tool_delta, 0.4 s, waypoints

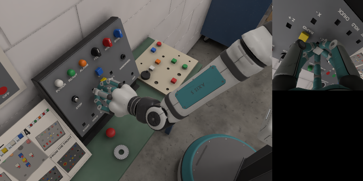R -99 631 417, -75 38 55, -66 -29 -70, 17, tips 0 -17 146, 18 -6 146, 10 13 146, -10 13 146, -16 -5 146. Base. Camera 831, 3 83 56, 100 -4 0

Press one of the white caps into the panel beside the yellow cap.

R500500516499500499485t500515491i478506486m490483488r514491491l517498490 B500500500
